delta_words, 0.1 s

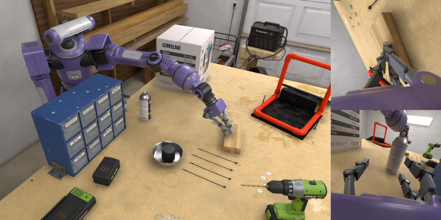R -209 811 1249, 100 2 -3, -3 0 -100, 96. L 358 828 1025, 59 71 -38, -60 70 38, 2. Camera 895, 2 57 82, 100 -3 0

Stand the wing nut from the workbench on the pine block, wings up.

R right 0 L down 7 tipaway 0 open 10
